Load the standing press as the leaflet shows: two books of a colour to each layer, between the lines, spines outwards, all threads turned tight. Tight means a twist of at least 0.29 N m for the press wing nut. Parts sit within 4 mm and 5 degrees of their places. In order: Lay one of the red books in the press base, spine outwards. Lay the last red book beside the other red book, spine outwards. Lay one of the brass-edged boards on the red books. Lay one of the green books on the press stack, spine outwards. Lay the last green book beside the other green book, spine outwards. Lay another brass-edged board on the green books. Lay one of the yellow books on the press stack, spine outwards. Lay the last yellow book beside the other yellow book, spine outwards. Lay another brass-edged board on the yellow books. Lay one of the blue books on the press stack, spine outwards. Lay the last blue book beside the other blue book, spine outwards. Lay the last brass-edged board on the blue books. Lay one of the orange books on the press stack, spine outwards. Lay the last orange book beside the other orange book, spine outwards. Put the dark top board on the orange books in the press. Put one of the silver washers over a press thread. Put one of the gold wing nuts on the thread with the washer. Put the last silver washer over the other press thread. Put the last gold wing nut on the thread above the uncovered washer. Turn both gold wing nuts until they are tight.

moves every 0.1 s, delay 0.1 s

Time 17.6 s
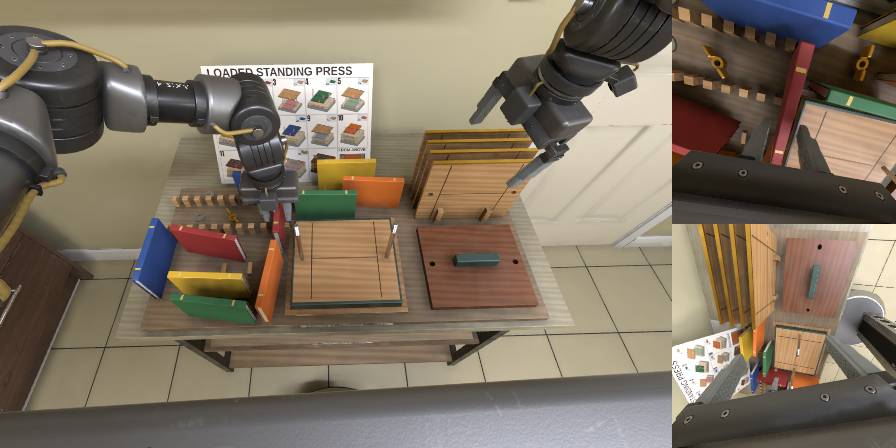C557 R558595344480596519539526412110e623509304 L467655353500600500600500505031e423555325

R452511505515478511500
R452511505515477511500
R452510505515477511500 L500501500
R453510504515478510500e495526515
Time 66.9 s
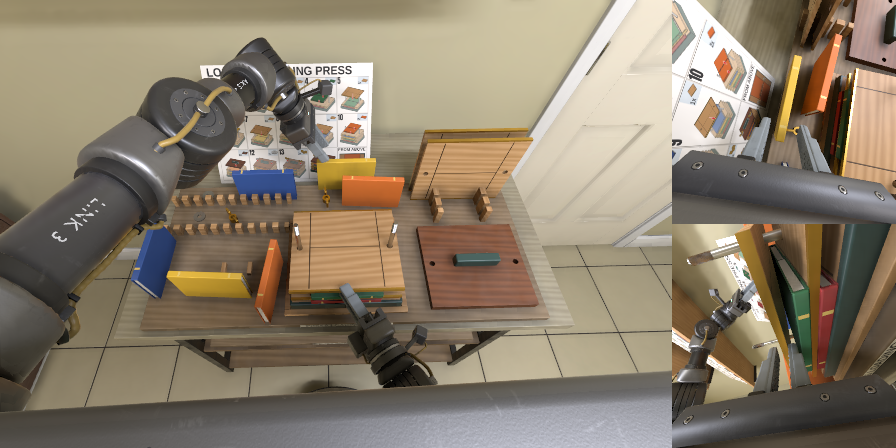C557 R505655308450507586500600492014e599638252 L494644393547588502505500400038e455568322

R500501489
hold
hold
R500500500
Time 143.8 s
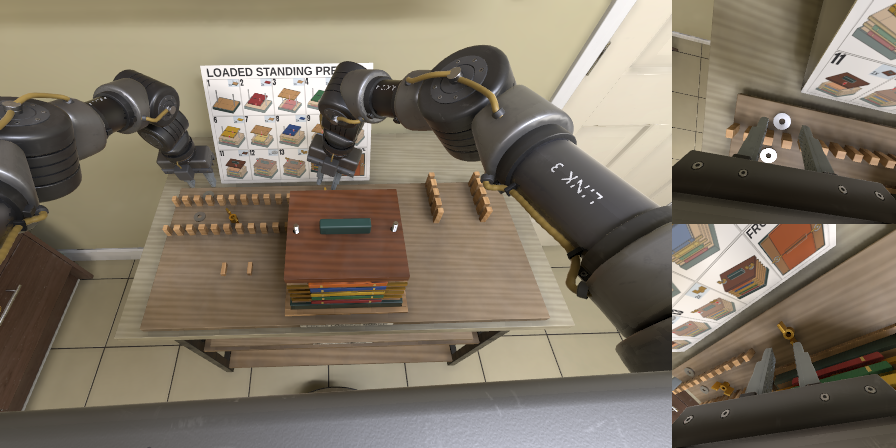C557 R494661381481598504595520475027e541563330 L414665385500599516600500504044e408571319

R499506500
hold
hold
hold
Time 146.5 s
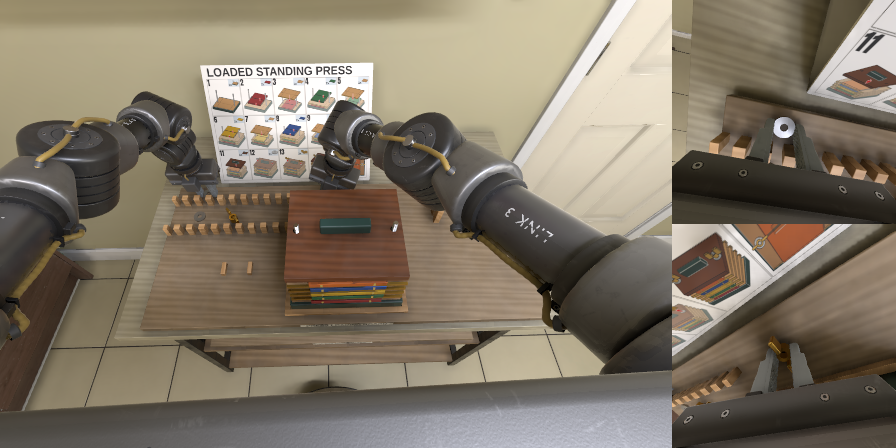C557 R494675381480598505594521473018e533578324 L414675385499599516600501504027e415578319

R513476500500501498500 L511476497501504500500
R524469499500501498500 L523468496502507500500
R535465498500500497500 L533464494502510500500
R547464497500500497500 L544462493502513500500e490472502
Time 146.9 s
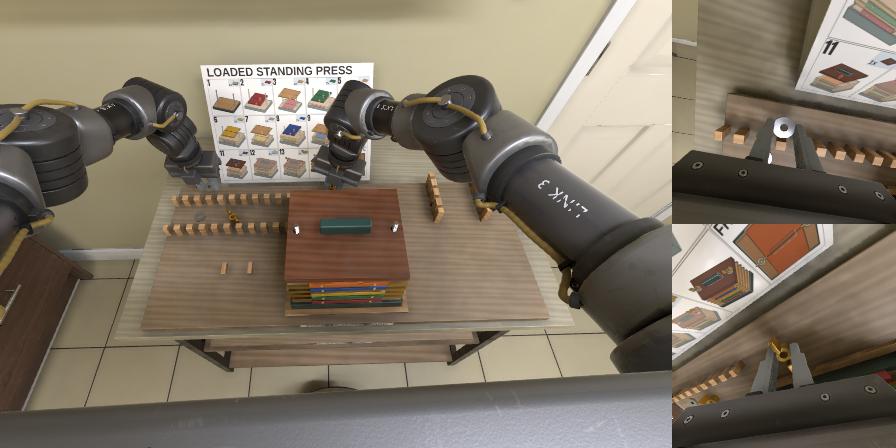C557 R501664381482598506594519472018e549565332 L421665384500598518600501497027e406569318

R555466495499501496500 L552463492503515499500e496473503
R559467491499501496500 L555465490504517499500e501476505
R559468487499500496500 L556466488504518500500
R557468482499500496500 L556468486503519500500
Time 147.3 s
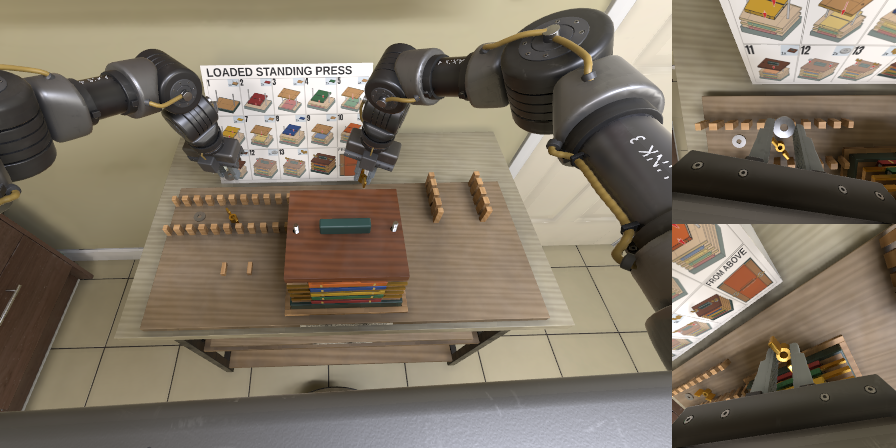C557 R519652379487599507595514472018e565553334 L438651382504598522598501478027e404561319

R555468479498500497500 L557470484502519500500
R554468475498500497500 L558473481502520500500
R553468471497500497500 L558475478502521500500e521483506
R551469467497501497500 L557478476501522500500e524483507
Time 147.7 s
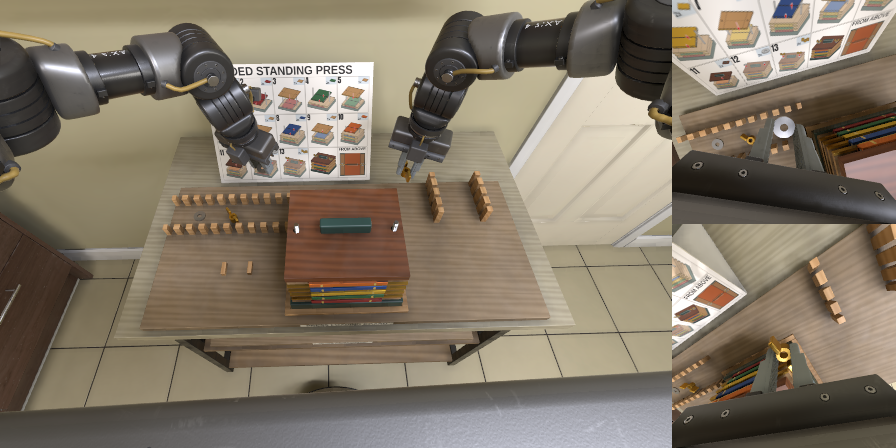C557 R545637370492599506595510472018e594538329 L465637375510597524586504449027e413552323

R549470465497501497500e528484486 L557480474501522500500e528484506
R548471463497501496500e544474474 L557482471500523500500
R547472462497501497500 L557485469499523501500
R542475465497501497500 L557487467498524502500
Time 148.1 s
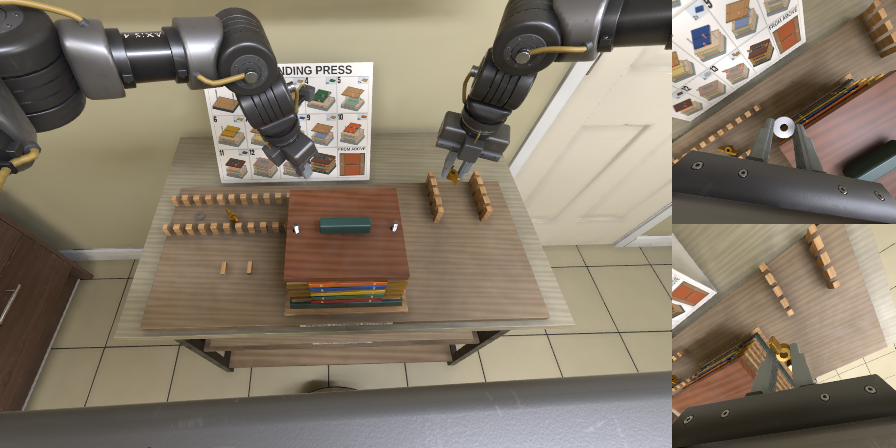C557 R564625356496600503595504471018e613528319 L488630364517596520566504425027e425546325

R534481470497501497500 L557489465498524502500
R524487479498501497500 L556490466498524503500
R514492487 L555493466497523503500
R506496494 L552495467497522503500
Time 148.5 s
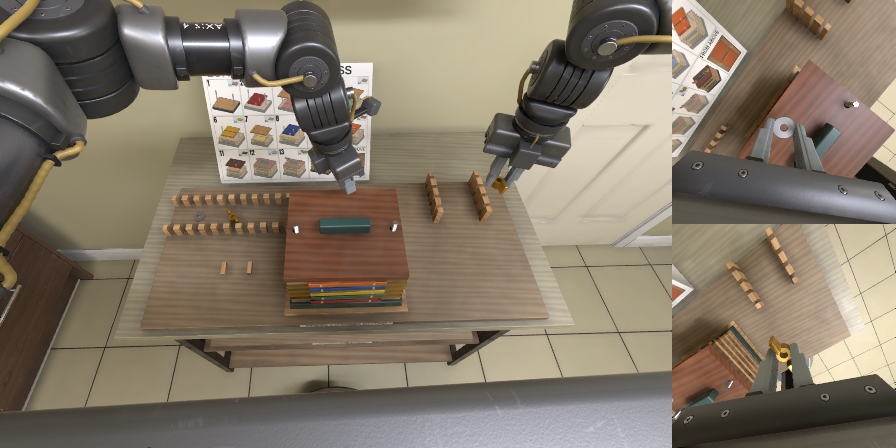C557 R577617346500600501595501470018e622524312 L511626350519598512536504407027e445543325

L550497468497521503500e554492490
L541499473497518503500e547494489
L531501480498513502500e535495490
L518502488499508501500e522499493
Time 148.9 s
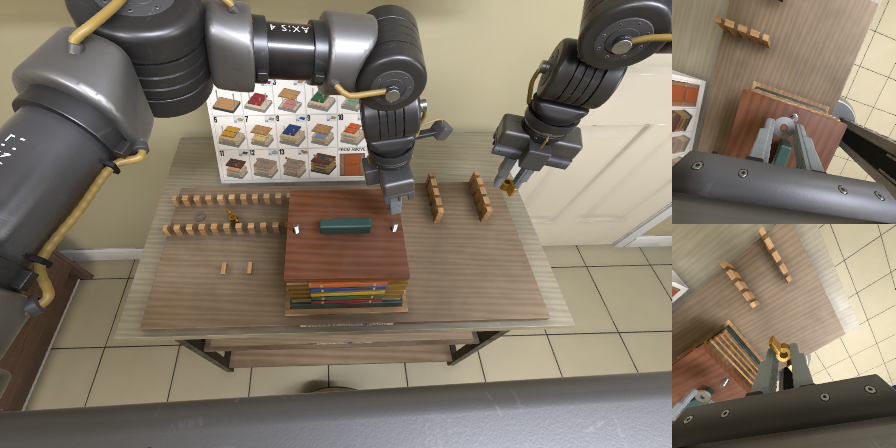C557 R578617345500600500595500469018e622524312 L530625338516599502509501400027e463541321

L509502494499504500500
L502501498
hold
hold
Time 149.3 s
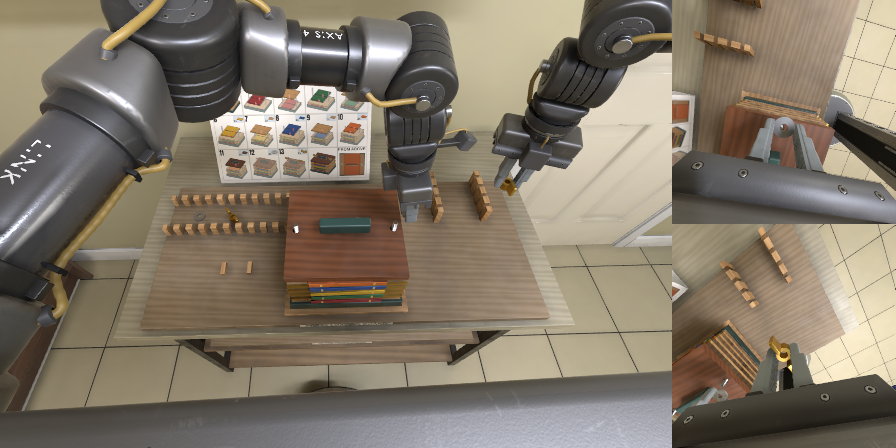C557 R578617345500600500595500469018e623524311 L535625336516599500504500400027e467540320

hold
hold
hold
L495502500500500501500
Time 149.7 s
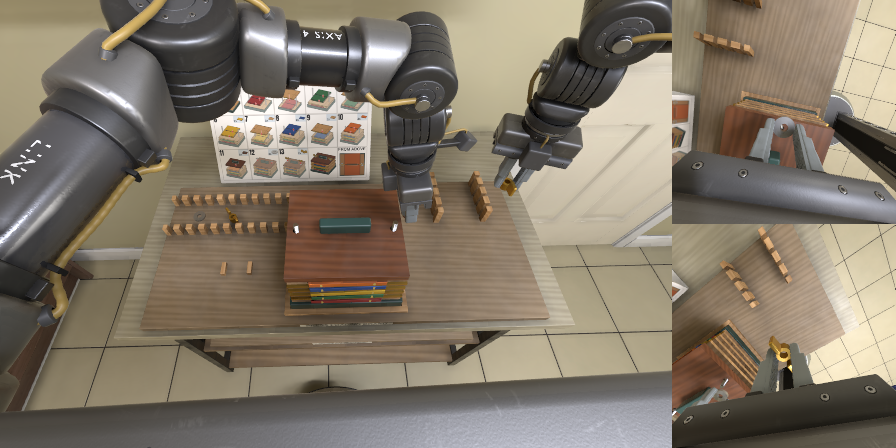C557 R578617345500600500595500469018e622524312 L534625336516599500504500400027e466541321

L490504500
L488506500
L489506500501500500500
L493508500
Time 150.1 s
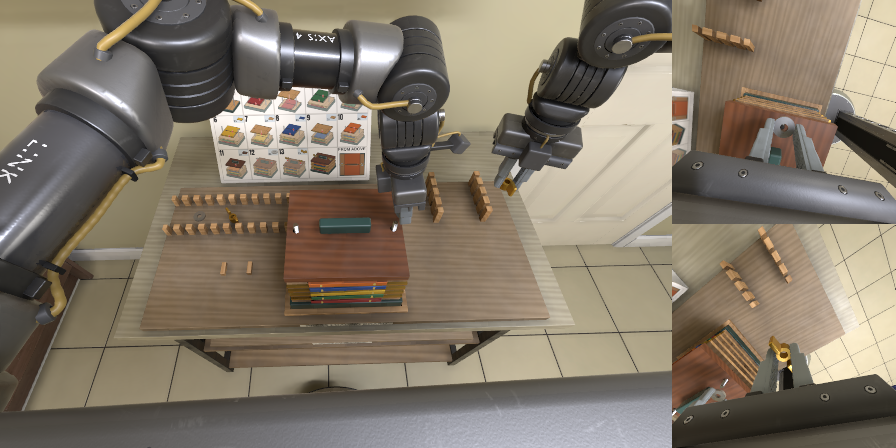C557 R578617345500600500595500469018e622524312 L532627336515599500504500400027e464541321

L497511500
L499512500
L500512500
L500512500
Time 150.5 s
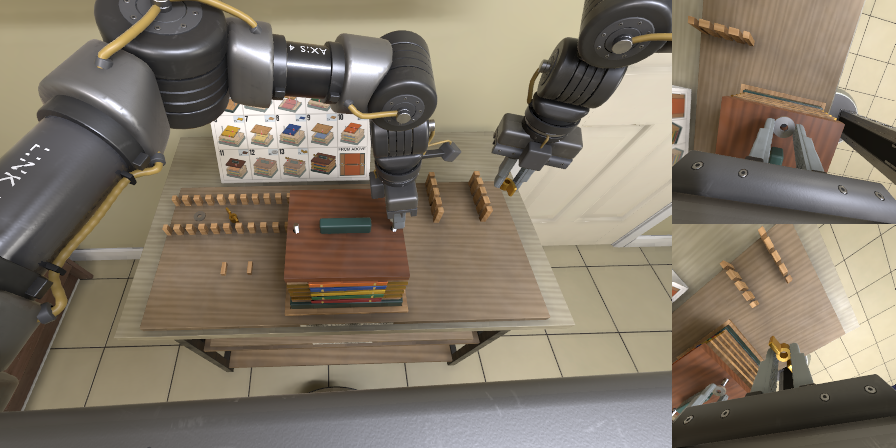C557 R578617345500600500595500469018e623524312 L530631336515599501504500400027e463545322

L500513499
L500513500
L500510500
L500506500
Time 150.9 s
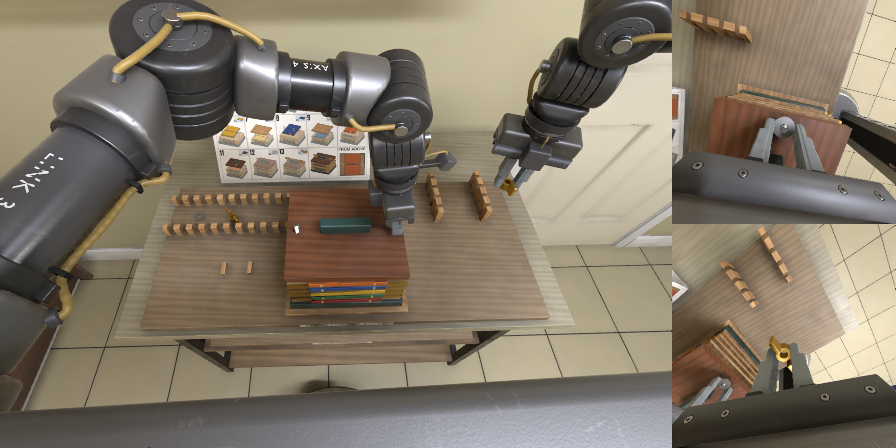C557 R578617345500600500595500469018e623524312 L530636336515599501504500400027e463548322

L500504500500500500517
hold
L500500500
hold
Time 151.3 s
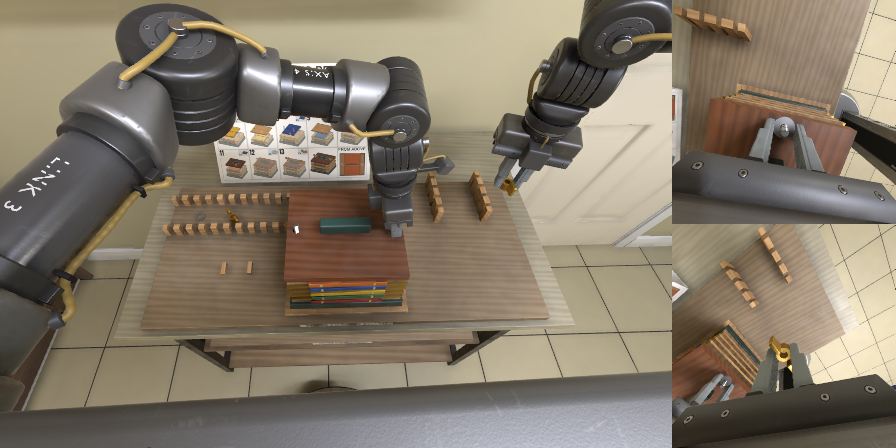C557 R578617345500600500595500469018e623524312 L530638336515599501504500400034e463549322

L500498499
L499496499
L498492500
L493486503500499500500
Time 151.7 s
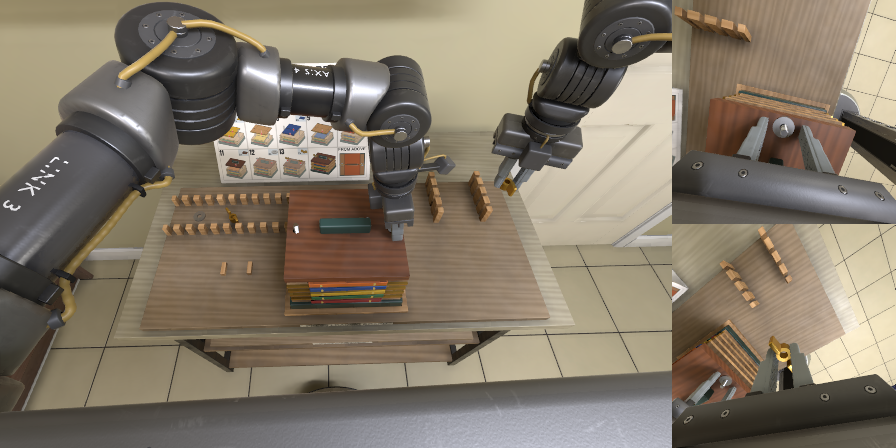C557 R578617345500600500595500469018e623524312 L530637336515599501504500400044e463548322

L486480505499497500500
L473476510498494500500
L462477514497491501500
L449482518496488502500e458485506
